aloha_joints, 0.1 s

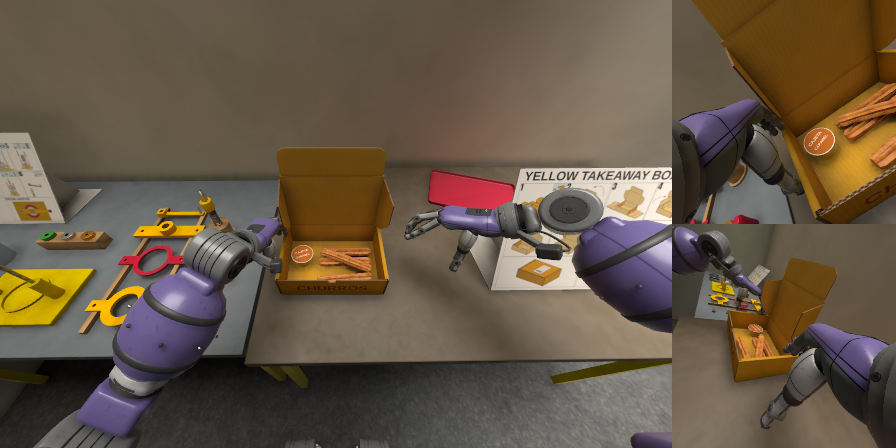R joints 38 61 -18 108 100 -58 -32, 442 -215 917, -5 34 -94, 63 74 23, 96, tips 15 -12 123, 21 101 126, 4 106 125, -12 107 122. L joints 32 25 -21 122 10 -74 27, 489 136 860, 17 -7 -98, -98 10 -18, 86, tips 15 3 124, 21 -98 125, 4 -97 126, -12 -97 122. Torso joints 440. Base. Head -1 48. Camera 160 -2 1322, 66 -1 -75, -2 -100 0
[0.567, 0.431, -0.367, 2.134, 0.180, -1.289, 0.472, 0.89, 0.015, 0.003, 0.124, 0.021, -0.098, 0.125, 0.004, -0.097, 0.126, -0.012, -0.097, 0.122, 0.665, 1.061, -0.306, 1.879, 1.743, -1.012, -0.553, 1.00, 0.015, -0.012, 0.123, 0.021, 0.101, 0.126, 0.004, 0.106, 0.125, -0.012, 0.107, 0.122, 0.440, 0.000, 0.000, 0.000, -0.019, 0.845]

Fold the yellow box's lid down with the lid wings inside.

[0.575, 0.431, -0.372, 2.115, 0.195, -1.307, 0.465, 0.73, 0.015, 0.002, 0.124, 0.020, -0.085, 0.127, 0.004, -0.097, 0.126, -0.012, -0.097, 0.122, 0.829, 0.943, -0.335, 1.677, 1.808, -1.097, -0.533, 1.00, 0.015, -0.012, 0.122, 0.022, 0.105, 0.124, 0.004, 0.106, 0.125, -0.012, 0.107, 0.122, 0.440, 0.000, 0.000, 0.000, -0.019, 0.845]
